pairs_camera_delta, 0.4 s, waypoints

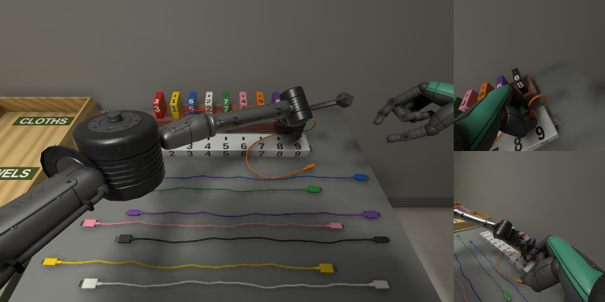R 304 -44 411, -57 51 64, -34 -86 38, 14, tips 15 27 124, 15 67 125, 6 44 74, -10 40 66, -21 39 59. L 210 -56 649, 28 60 75, -1 78 -63, 4, tips 15 -34 124, 15 -61 126, 7 -45 63, -10 -43 56, -22 -42 50. Base. Head 0 44. Camera 520, 0 -65 -76

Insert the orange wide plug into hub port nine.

R: position x=+0 y=+0 z=+1 grip=+1 thumb thumb_x=+0 thumb_y=+0 thumb_z=+0 index index_x=+0 index_y=+0 index_z=+0 middle middle_x=+0 middle_y=+0 middle_z=-1 ring ring_x=+0 ring_y=+0 ring_z=-1 little little_x=+0 little_y=+0 little_z=+0 | L: position x=-2 y=+3 z=+5 rotation rx=-0.2 ry=-0.3 rz=+0.1 grip=-4 thumb thumb_x=+2 thumb_y=-28 thumb_z=-12 index index_x=+6 index_y=+29 index_z=-14 middle middle_x=+0 middle_y=+0 middle_z=+0 ring ring_x=+0 ring_y=+0 ring_z=+1 little little_x=+0 little_y=+0 little_z=+1 | base forward=+0 left=+0 turn_left=+0.0
